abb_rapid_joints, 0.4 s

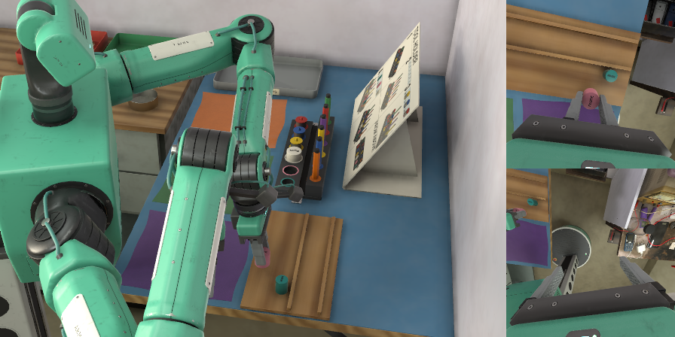R joints 116 77 -69 138 -45 115 -106, 276 -327 334, -8 0 -100, -1 -100 0, 110. L joints 97 12 -104 118 80 -74 87, 424 -54 73, 16 -7 -98, -35 -94 1, 31. Torso joints 557. Base. Camera 209 -1170 1158, 14 78 -60, 99 -17 0
T_ROB_R: MoveAbsJ [115.7,76.6,-69.4,137.8,-45.0,115.2,-106.5], vmax, fine, tool0;
T_ROB_R: g_MoveTo 110.0;
T_ROB_L: MoveAbsJ [97.4,11.9,-104.4,118.0,80.0,-73.9,87.4], vmax, fine, tool0;
T_ROB_L: g_MoveTo 30.9;
Set_torso [557.4];
Set_base [0.0,0.0,0.0];

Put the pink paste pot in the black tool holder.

T_ROB_R: MoveAbsJ [115.6,76.8,-69.5,137.9,-45.2,115.1,-106.6], vmax, fine, tool0;
T_ROB_L: MoveAbsJ [98.8,25.1,-105.3,122.4,80.7,-73.1,78.2], vmax, fine, tool0;
T_ROB_L: g_MoveTo 28.3;
Set_torso [558.8];
